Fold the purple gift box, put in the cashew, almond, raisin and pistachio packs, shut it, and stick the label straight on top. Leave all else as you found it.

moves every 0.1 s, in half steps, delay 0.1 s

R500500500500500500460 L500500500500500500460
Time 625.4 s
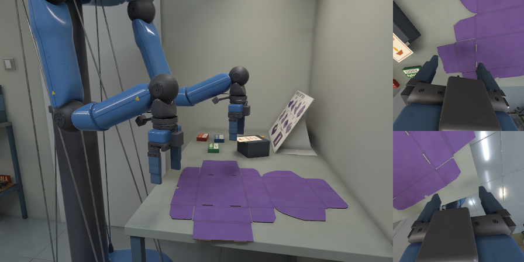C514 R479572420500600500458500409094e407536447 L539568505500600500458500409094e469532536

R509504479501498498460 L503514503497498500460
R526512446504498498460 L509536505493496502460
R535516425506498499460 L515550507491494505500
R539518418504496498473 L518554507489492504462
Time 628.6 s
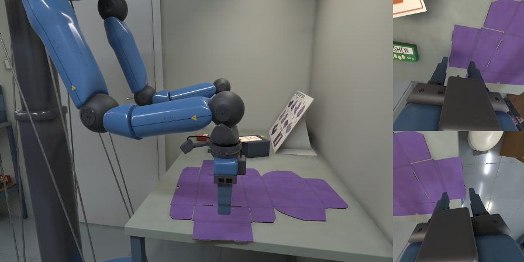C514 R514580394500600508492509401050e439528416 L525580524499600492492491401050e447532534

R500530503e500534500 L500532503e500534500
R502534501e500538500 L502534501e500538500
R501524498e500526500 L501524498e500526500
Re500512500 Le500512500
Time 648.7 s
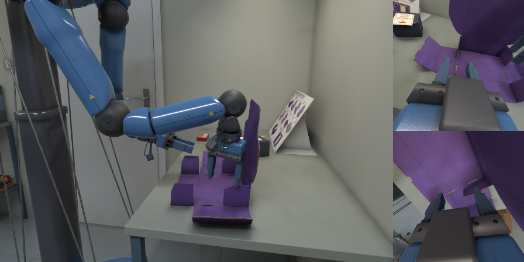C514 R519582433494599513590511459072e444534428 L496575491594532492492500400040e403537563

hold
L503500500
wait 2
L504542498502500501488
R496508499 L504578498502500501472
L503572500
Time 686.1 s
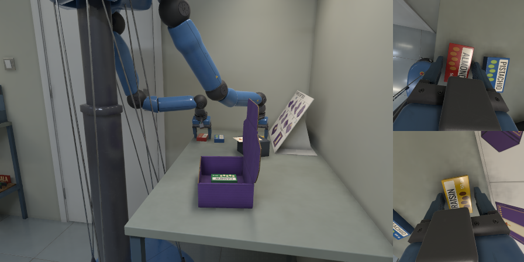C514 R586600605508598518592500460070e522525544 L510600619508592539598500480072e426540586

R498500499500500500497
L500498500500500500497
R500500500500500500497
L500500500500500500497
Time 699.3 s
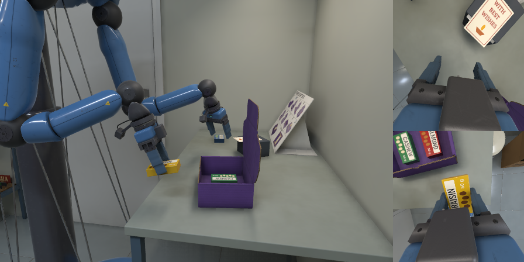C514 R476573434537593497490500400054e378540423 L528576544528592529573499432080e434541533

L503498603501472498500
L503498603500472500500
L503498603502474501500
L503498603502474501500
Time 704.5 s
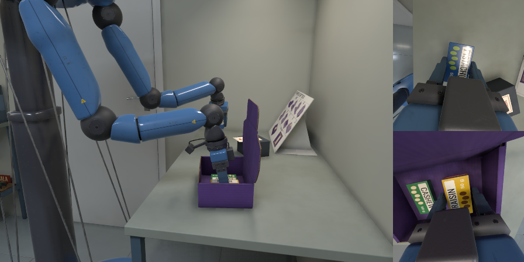C514 R522594447520598499495500400068e432538433 L531576592512591539596500471054e448535546

L490496399499532502500
L491496397500534500500
R500494500 L491496397500534500500
R500462500 L488496397500532500500
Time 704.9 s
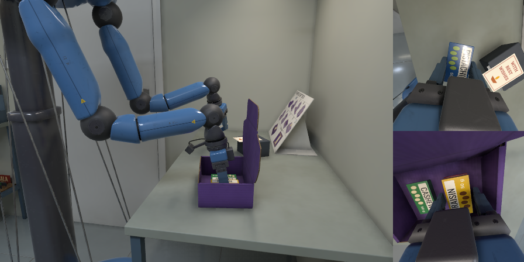C514 R522594447520598499495500400068e431538433 L529575570521591535586500449054e439539538

R499424494500500497497 L490496399498532499500
R495416475501500493500 L488496397497532500500
R489430450499500489500 L489496396499532502500
R485454426498500483500 L489494396500532500500
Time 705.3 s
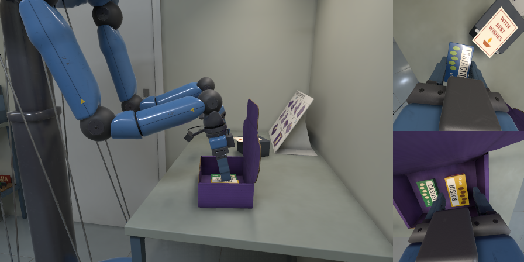C514 R522581445523597499495500400068e431539432 L526574547529591529571500429054e432541534

R484476415498500483500 L489494396500532500500
R488492441499500489497 L489496396500532500500
R495498478 L489496396500534500500
R498500499498502499497 L490496399497534500500
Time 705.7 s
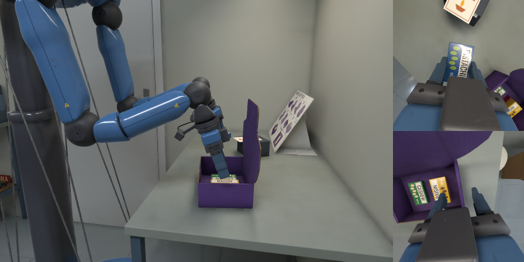C514 R519574430534594498495500400062e422541428 L524573524535591522551501414054e429542531

L491496400497532500500
R502500501500500500497 L492496398500532500500
L493500394500532500500
R498500499500500500497 L498504395499532502500
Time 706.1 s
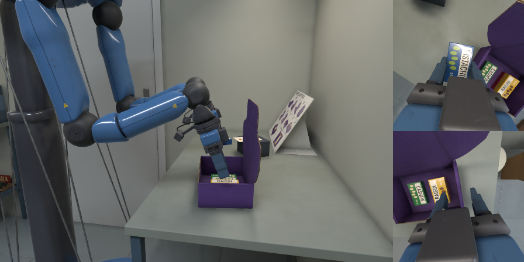C514 R519574430534594498494500400056e422541428 L522572502539591512528501404054e429541527

L505506396499534502500
R500500500500500500497 L511510398498534499500
L514514403498532499500
R500498500500500500497 L509510438499520502500
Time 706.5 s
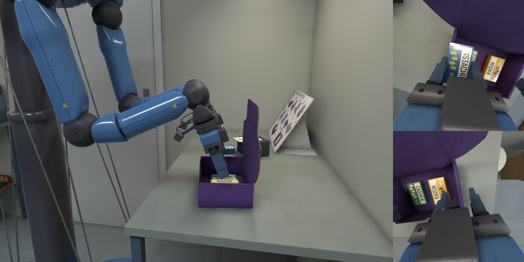C514 R519575430534594498494500400050e422541428 L522574478541591502503501400054e434540521

hold
R499500502500500500497 L500500500498502499500
R499500502
R499498502500500500497
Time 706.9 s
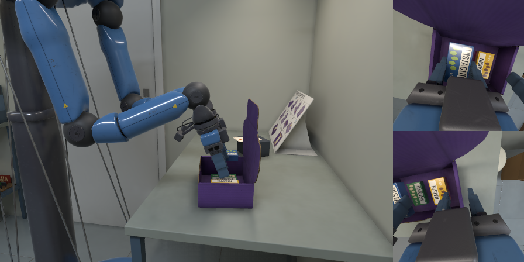C514 R519575430534594498494500400044e422541428 L523576470540591498494500400054e436538518

hold
hold
L500530500500498500500
R500500500 L500560503
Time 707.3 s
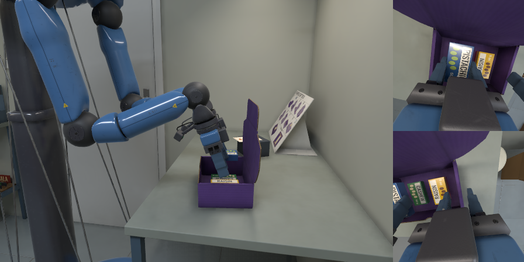C514 R519574430534594498494500400041e422541428 L523576471541591497494500400054e436539518

L499570504
L499564502500500500514
L499546502
L500526500
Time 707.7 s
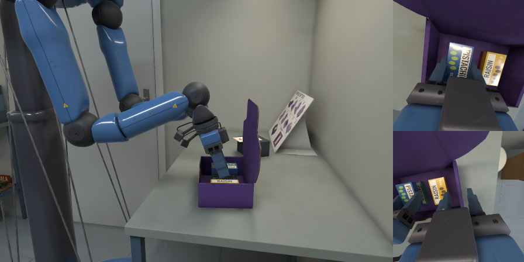C514 R519574430534594498494500400041e422541428 L524590471540591498495500400054e435539519

hold
L497502500
hold
hold
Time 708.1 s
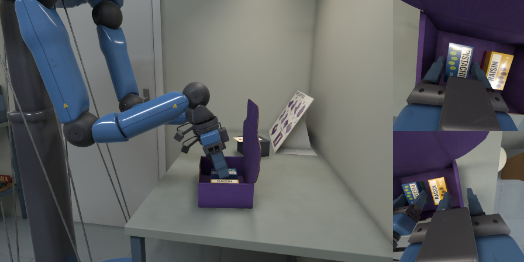C514 R519575430534594498494500400041e422541428 L523593471541591498495500400068e435539519

hold
hold
hold
L500498500
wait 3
L500454500499498502500
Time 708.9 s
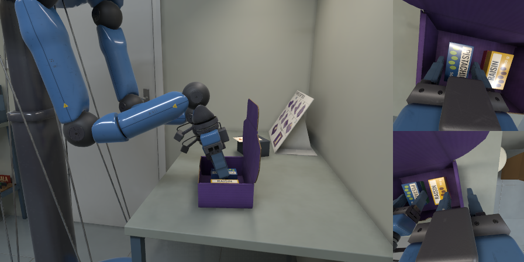C514 R519575430534594498494500400041e422541428 L523593471541591498495500400068e435539519

R500500503 L499412502496496505472
L497400510487490516500
L494408521474484528500
L494418526467478537500
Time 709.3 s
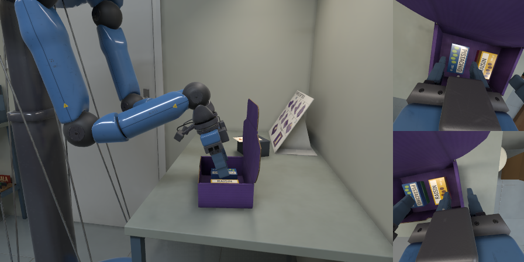C514 R519575430534594498494500400041e422541428 L523576473533594493500493400053e437539519

L494430529463474542500
L494436529462474544500
L493436528460474542500
L493434528457470537500
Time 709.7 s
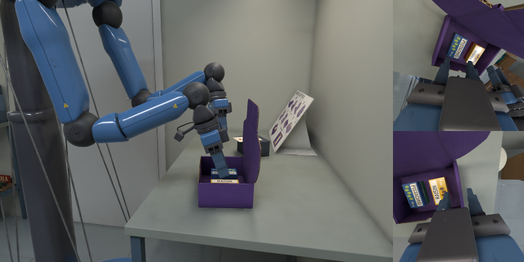C514 R519575430534594498494500400041e422541428 L521561479507595470524469408040e446536521

L493434528452466530500
L494432529450466529500
L494432529451468532500
L499434527453470536500
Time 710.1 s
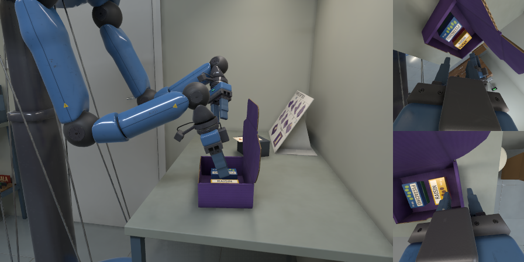C514 R519575430534594498494500400041e422541428 L520546485497579439555450433040e450535529

L504438524455472543500
L514448521459478547500
L524458522462486549500
L533470519465492549500
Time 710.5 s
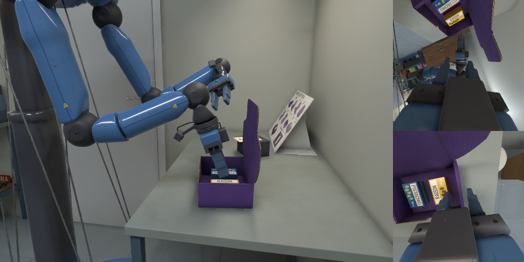C514 R519575430534594498494500400041e422541428 L522534490489553416581456462040e453534536

L545480518468492549500
L555494514466486547500
L564504513462478544500
L567510513462474541500
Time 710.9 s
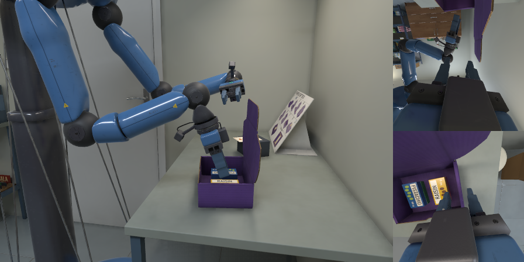C514 R519575430534594498494500400041e422541428 L533530494483523404596481478040e463528540

L564510513467476537500
L541506507479484522500
L514504501
L501502498500498500500
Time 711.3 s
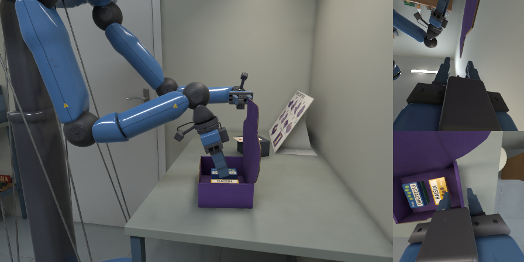C514 R519575430534594498494500400041e422541428 L544532496494500400600500494040e468524543

hold
hold
hold
R496524499 L493500477500500500490
